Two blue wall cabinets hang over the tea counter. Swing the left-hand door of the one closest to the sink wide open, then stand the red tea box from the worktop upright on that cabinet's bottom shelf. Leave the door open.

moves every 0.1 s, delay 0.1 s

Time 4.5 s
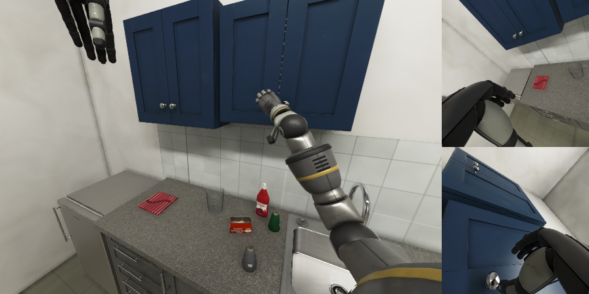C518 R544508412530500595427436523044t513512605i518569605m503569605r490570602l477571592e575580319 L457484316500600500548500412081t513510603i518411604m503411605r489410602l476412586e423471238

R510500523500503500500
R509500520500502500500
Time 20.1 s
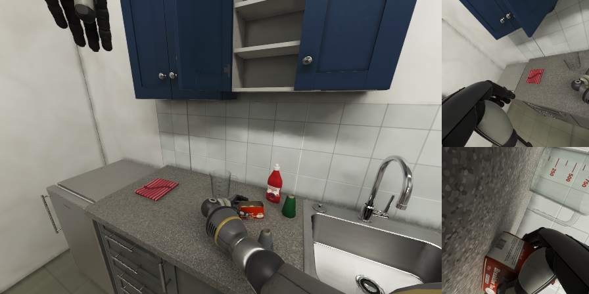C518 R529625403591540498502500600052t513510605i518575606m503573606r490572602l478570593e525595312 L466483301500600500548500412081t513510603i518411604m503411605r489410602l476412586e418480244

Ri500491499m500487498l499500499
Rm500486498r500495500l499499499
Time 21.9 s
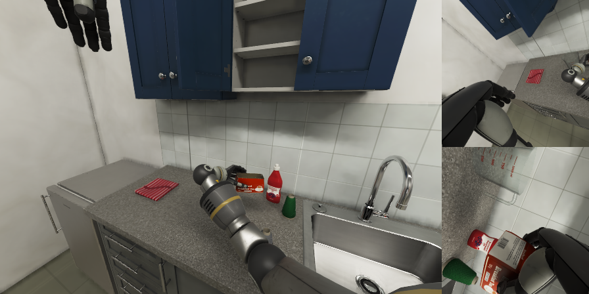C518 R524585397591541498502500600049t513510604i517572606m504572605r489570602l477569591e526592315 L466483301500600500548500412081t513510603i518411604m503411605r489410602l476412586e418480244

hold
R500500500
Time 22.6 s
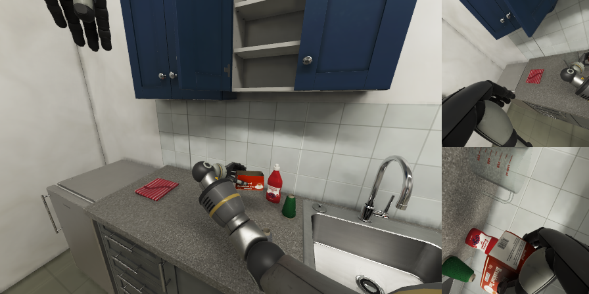C518 R523582396591540498502500600049t512510604i518572606m504572605r490570602l477569591e526591315 L466482301500600500548500412081t513510603i518411604m503411605r489410602l476412586e419480244

R501476498e497470493 L502477496e507482493
R500474499e497467493 L501474498e509480493
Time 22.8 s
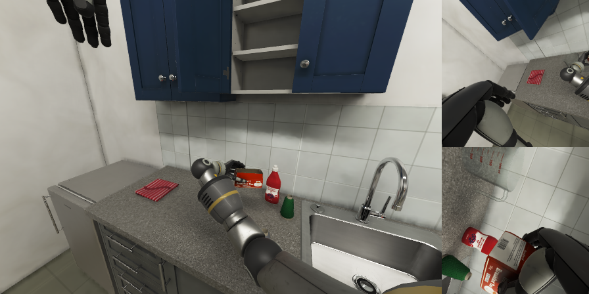C518 R522581399591541498502499600049t512510604i518572606m504572605r490570602l477569591e524589317 L465481302499600501548501412081t513510603i518411604m503411605r489410602l476412586e419480245

R500477500500500500500e497468494 L499477501e507481493
R500480501e498470494 L499480502e505482493
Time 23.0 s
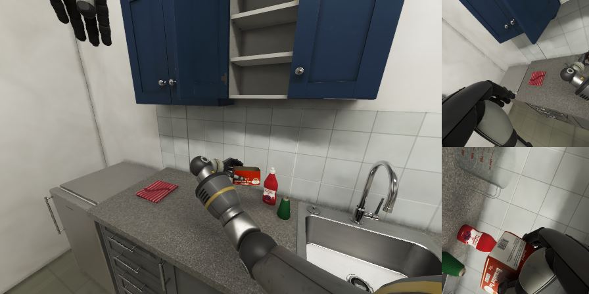C518 R520579402591541499502499600049t512510604i518572606m504572605r490570602l477569591e521587319 L464480305499600501548502412081t513510603i518411604m503411605r489410602l476412586e419480247

R499482500e498471494 L499481501e505482494
R499481500e498470495 L500481501e504482495
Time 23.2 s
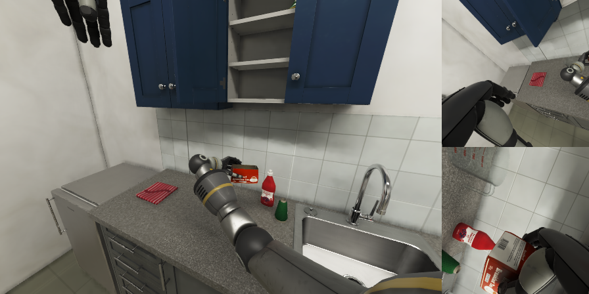C518 R519579405591541499502499600049t512510604i518572606m504572605r490570602l477569591e519584320 L462480308499600501548501412081t513510603i518411604m503411605r489410602l476412586e419480248

R500481501e499470496 L499481502e504481496
R500482501e499471496 L499482502e503481496
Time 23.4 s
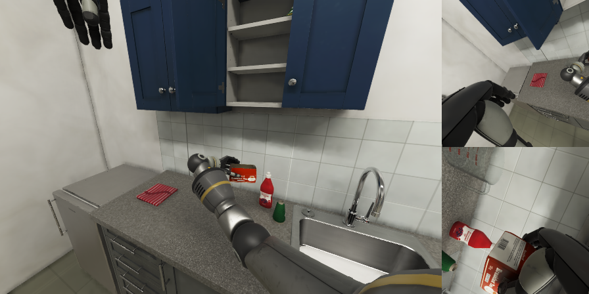C518 R517580407591541499502499600049t512510604i518572606m504572605r490570602l477569591e517582321 L461480310499600501548501412081t513510603i518411604m503411605r489410602l476412586e419481249

R499482500t500523496i500493500e498472496 L499482502e502481497
R499481500499500500500e498472497 L499481502500500499500e502481498
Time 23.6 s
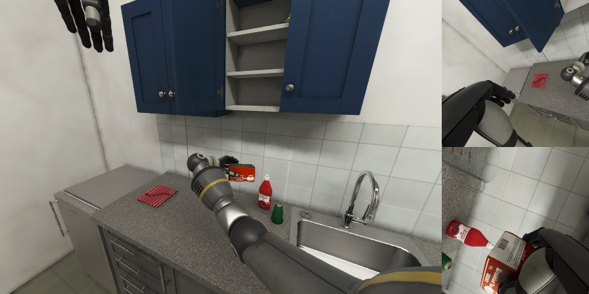C518 R516580409591541499502499600049t512510604i518572606m504572605r490570602l477569591e516580322 L459481313499600501548501412081t513510603i518411604m503411605r489410602l476412586e419481250

R500482500e499474498 L499481502e502482499
R500484500e499477498 L499483502499500500500e501482500
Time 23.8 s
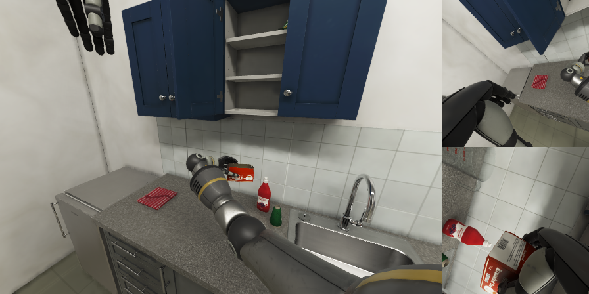C518 R515581411591541498502500600049t512510604i518572606m504572605r490570602l477569591e515579323 L458481315500600501548501412081t513510603i518411604m503411605r489410602l476412586e418482251

R500483501500500499500e499477499 L499482502e501481500
R500482501e500478500 L499481501e500481500
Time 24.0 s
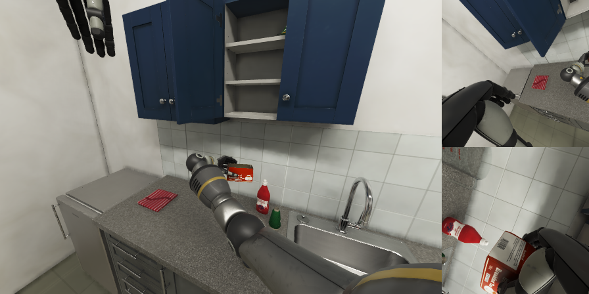C518 R515582411591541498502500600049t512510604i518572606m504572605r490570602l477569591e514578323 L458482316500600500548500412081t513510603i518411604m503411605r489410602l476412586e418482252

R500483500e500481500 L499484501e497483501
R500489500e500486499 L499489500e495486502
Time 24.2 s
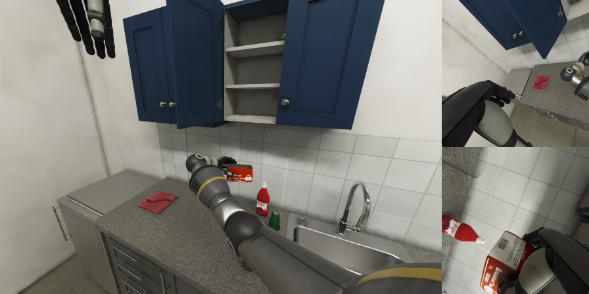C518 R515582412591541498502500600049t512510604i518572606m504572605r490570602l477569591e514577324 L457482316500600500548500412081t513510603i518411604m503411605r489410602l476412586e418482252

R499495500 L500495500
hold
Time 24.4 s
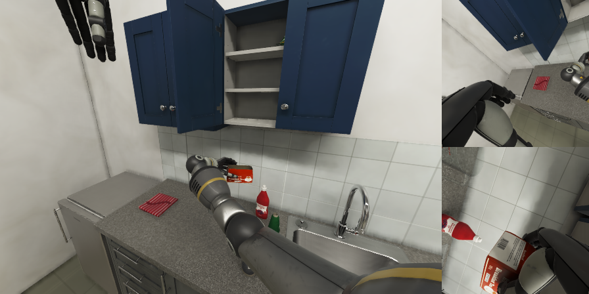C518 R515584412591541498502500600049t512510604i518572606m504572605r490570602l477569591e514578323 L457484316500600500548500412081t513510603i518411604m503411605r489410602l476412586e417483253

hold
hold
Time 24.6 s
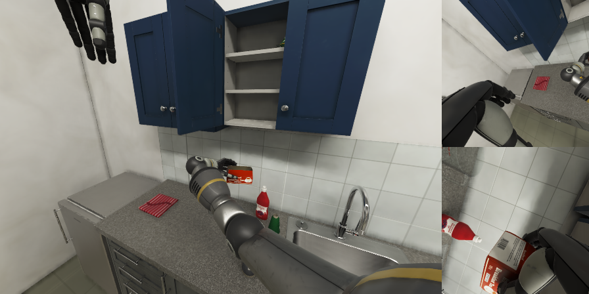C518 R515584411591541498502500600049t512510604i518572606m504572605r490570602l477569591e514579323 L458484316500600500548500412081t513510603i518411604m503411605r489410602l476412586e417484253

hold
R501495500500497500500
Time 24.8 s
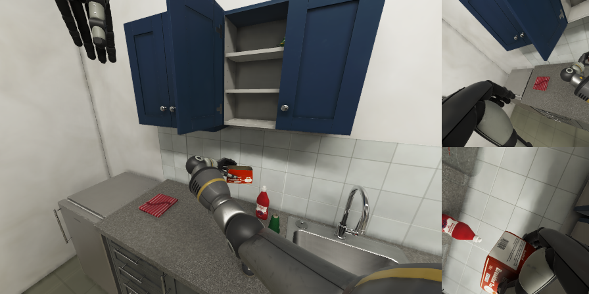C518 R515584412591541498502500600049t512510604i518572606m504572605r490570602l477569591e514578323 L458484316500600500548500412081t513510603i518411604m503411605r489410602l476412586e417483253

R502490499500494500500t501524496r500496500
R505484498500490499500
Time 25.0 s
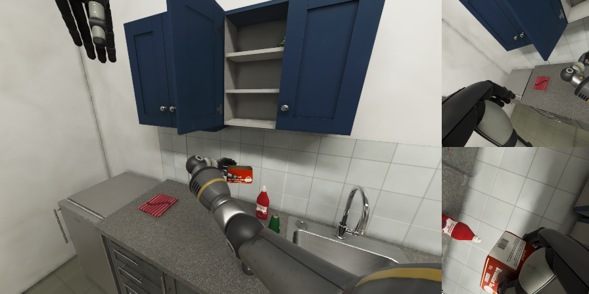C518 R515583412591541500500500600049t512510604i518572606m504572605r490570602l477569591e515579323 L458484316500600500548500412081t513510603i518411604m503411605r489410602l476412586e417483253

R506477497500485499500e521516498
R506473496500483498500e525515498
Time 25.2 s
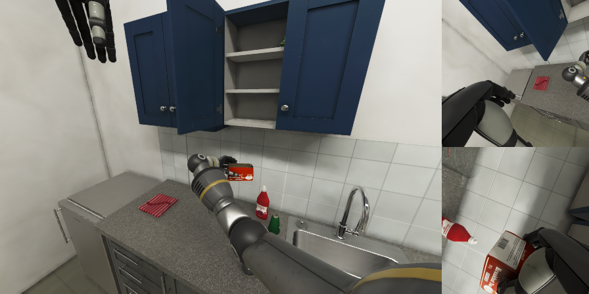C518 R516580411591540506493500600049t513510605i518572606m504572605r490570602l477569591e518582322 L458484316500600500548500412081t513510603i518411604m503411605r489410602l476412586e417483253

R506472496500482498500
R506472496500482499500
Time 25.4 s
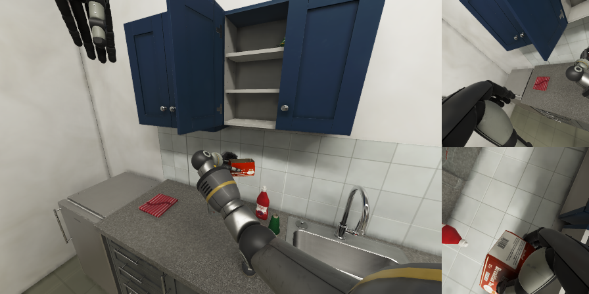C518 R517574411590539519480500598049t514510605i518572606m504572605r490570602l477569591e523586322 L458484316500600500548500412081t513510603i518411604m503411605r489410602l476412586e417483253

R507471497500482499500
R507471497500482498500
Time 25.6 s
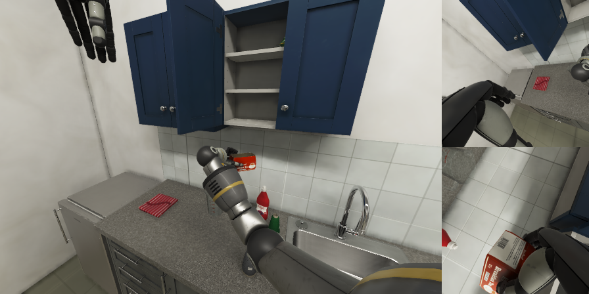C518 R518567411587539531466500594049t514510605i518572606m504572605r490570602l477569591e528588321 L458484316500600500548500412081t513510603i518411604m503411605r489410602l476412586e417483253

R508471497500482499500t498523495
R507471497500482499500
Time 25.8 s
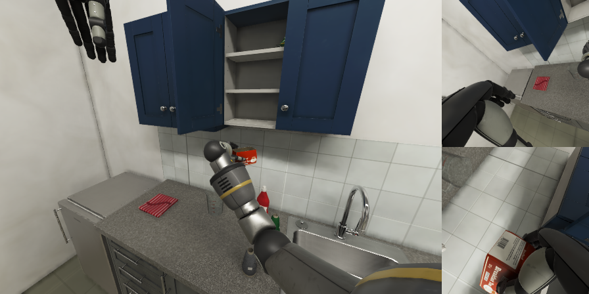C518 R520561410582537543453501588049t514510605i518572606m504572605r490570602l477569591e532589321 L458484316500600500548500412081t513510603i518411604m503411605r489410602l476412586e417483253

R507469497501482499500
R507462498501483499500
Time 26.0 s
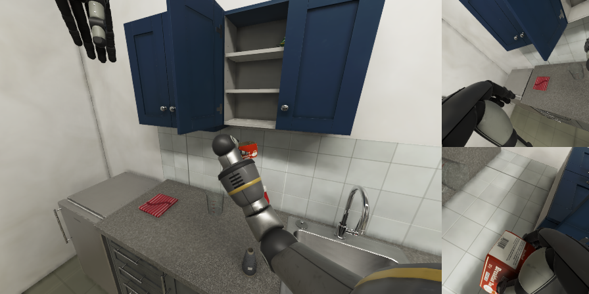C518 R521555410575537554441501581049t514510605i518572606m504572605r490570602l477569591e536588322 L458484316500600500548500412081t513510603i518411604m503411605r489410602l476412586e417483253

R507454498500484499500
R505449499500486499500
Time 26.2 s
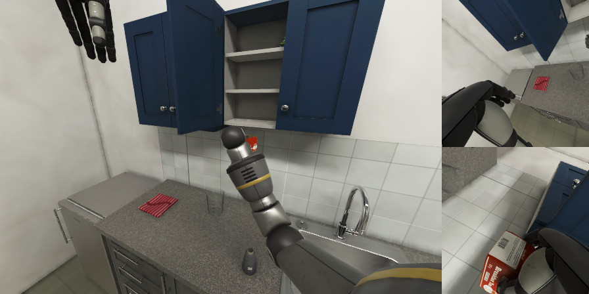C518 R522546410568536564431501572049t513510604i518572606m504572605r490570602l477569591e540586324 L458484316500600500548500412081t513510603i518411604m503411605r489410602l476412586e417483253

R504448502500489499500
R507453510500492499500
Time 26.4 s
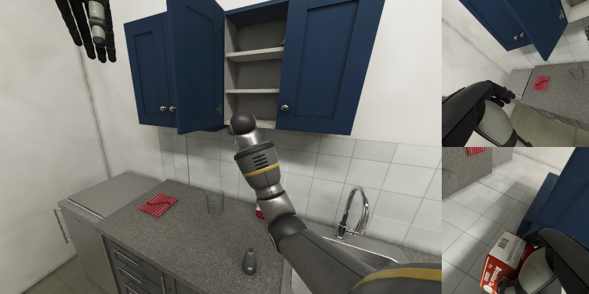C518 R523535410560535572423502564049t513510604i518572606m504572605r490570602l477569591e541580327 L458484316500600500548500412081t513510603i518411604m503411605r489410602l476412586e417483253

R512461518500494500500
R517478528 L500500500
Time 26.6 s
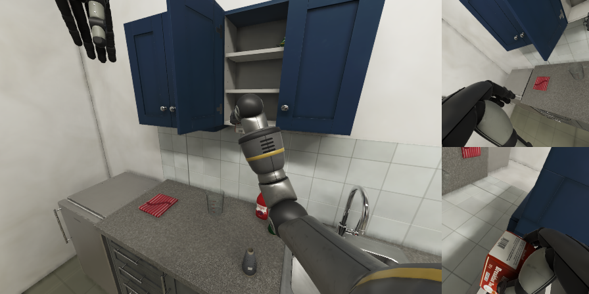C518 R525524412556535575419503559049t513510604i518572606m504572605r490570602l477569591e541571331 L458484316500600500548500412081t513510603i518411604m503411605r489410602l476412586e417483253

R521492535500499500500
R522500537
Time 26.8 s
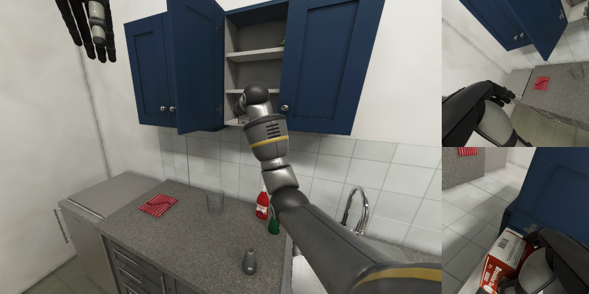C518 R528519418554535577418502557049t513510604i518572606m504572605r490570602l477569591e542565333 L458484316500600500548500412081t513510603i518411604m503411605r489410602l476412586e417483253

R523502537
R523503536
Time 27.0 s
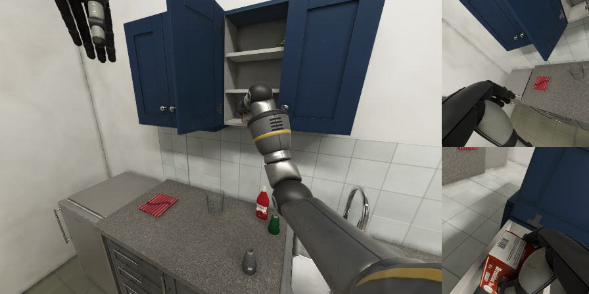C518 R533519426553535577417503556049t513510604i518572606m504572605r490570602l477569591e544560334 L457484316500600500548500412081t513510603i518411604m503411605r489410602l476412586e417483252

R522503536
R521503536
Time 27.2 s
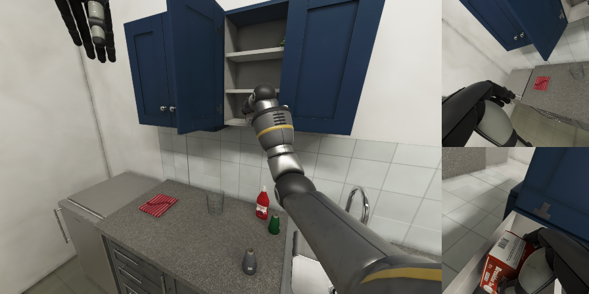C518 R538519434553535577417503556049t513510604i518572606m504572605r490570602l477569591e545556335 L457484316500600500548500412081t513510603i518411604m503411605r489410602l476412586e417483253

R520503534
R516506526
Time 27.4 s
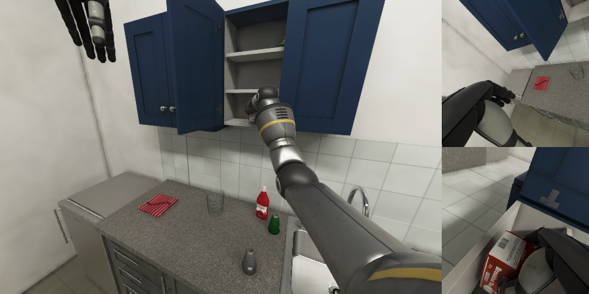C518 R543520442553536577417503556049t513510604i518572606m504572605r490570602l477569591e545549336 L457484316500600500548500412081t513510603i518411604m503411605r489410602l476412586e417483253

R511509518
R506510511
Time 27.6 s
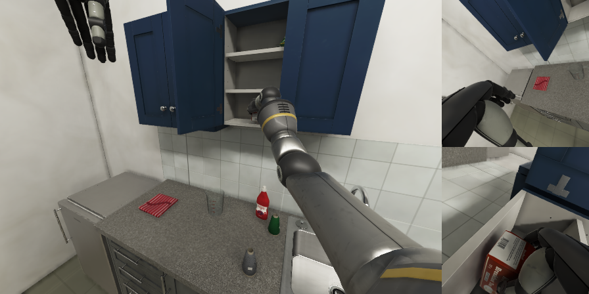C518 R547521448553535577417503556049t513510604i518572606m504572605r490570602l477569591e545542336 L457484316500600500548500412081t513510603i518411604m503411605r489410602l476412586e417483252

R503508506
Rt497523495
